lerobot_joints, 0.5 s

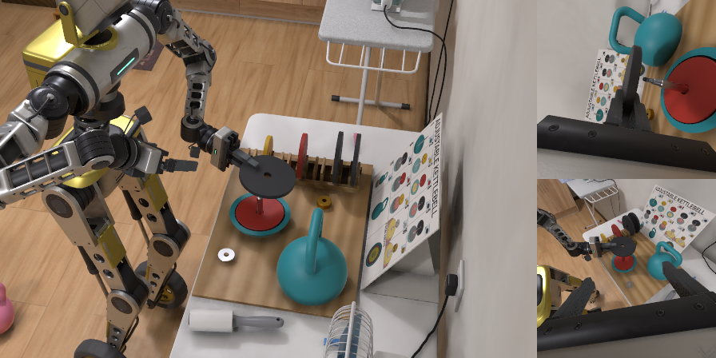R joints 64 90 -42 126 -48 62 -45, 353 -211 1185, 27 75 -60, 96 -24 13, 110. L joints 4 41 -63 123 -62 -55 2, 393 100 908, 97 -21 -14, -15 -3 -99, 12. Torso joints 456. Base. Camera 998 -1165 2204, -29 66 -69, 91 41 0
{"right_j1.pos": 64.2, "right_j2.pos": 90.2, "right_j3.pos": -42.0, "right_j4.pos": 125.9, "right_j5.pos": -47.7, "right_j6.pos": 62.3, "right_j7.pos": -44.5, "right_grip.pos": 100, "left_j1.pos": 3.7, "left_j2.pos": 41.2, "left_j3.pos": -63.2, "left_j4.pos": 122.7, "left_j5.pos": -62.0, "left_j6.pos": -55.0, "left_j7.pos": 2.3, "left_grip.pos": 11, "t1.pos": 456.5, "forward.pos": 0.0, "left.pos": 0.0, "turn_left.pos": 0.0}

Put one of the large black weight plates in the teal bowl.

{"right_j1.pos": 64.1, "right_j2.pos": 90.6, "right_j3.pos": -42.1, "right_j4.pos": 126.1, "right_j5.pos": -47.5, "right_j6.pos": 62.0, "right_j7.pos": -44.8, "right_grip.pos": 100, "left_j1.pos": 2.4, "left_j2.pos": 34.7, "left_j3.pos": -66.7, "left_j4.pos": 113.3, "left_j5.pos": -81.9, "left_j6.pos": -57.3, "left_j7.pos": 10.5, "left_grip.pos": 0, "t1.pos": 457.1, "forward.pos": 0.0, "left.pos": 0.0, "turn_left.pos": 0.0}
